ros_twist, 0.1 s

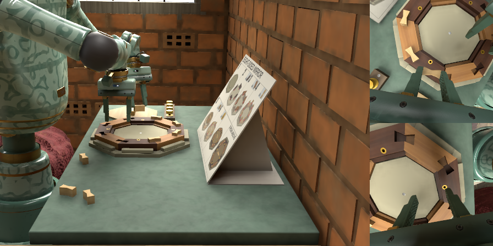R 309 42 894, 0 0 -100, -99 -15 0, 56. L 347 176 907, 22 -37 -90, -87 -50 -1, 34. Base. Camera 650 -1239 1284, -10 95 -29, 99 11 2

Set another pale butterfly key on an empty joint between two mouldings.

right_twist: {linear: {x: -0.117, y: -0.024, z: -0.029}, angular: {x: 0.00, y: 0.00, z: -0.09}}
right_gripper: {position: 0.056}
left_twist: {linear: {x: 0.000, y: 0.000, z: 0.000}, angular: {x: 0.00, y: 0.00, z: 0.00}}
left_gripper: {position: 0.024}
cmd_vel: {linear: {x: 0.000, y: 0.000}, angular: {z: 0.00}}
